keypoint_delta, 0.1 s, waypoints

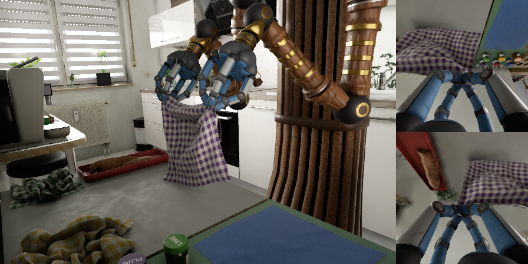R -112 81 888, -52 76 -38, -1 -45 -89, 5, tips 0 -12 175, 10 -2 174, -2 12 174, -12 1 174. L 32 81 694, -51 77 -39, 86 45 -25, 5, tips 0 14 176, 13 2 174, -1 -11 174, -12 -1 174. Base. Camera 1100, -1 22 98, 100 5 0

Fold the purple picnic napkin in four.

R500501500500497496500501504t500506497i492502495m502491495r508499496 L500500500495498501505503499t500495497i491498495m501509495r509500495 B500500500
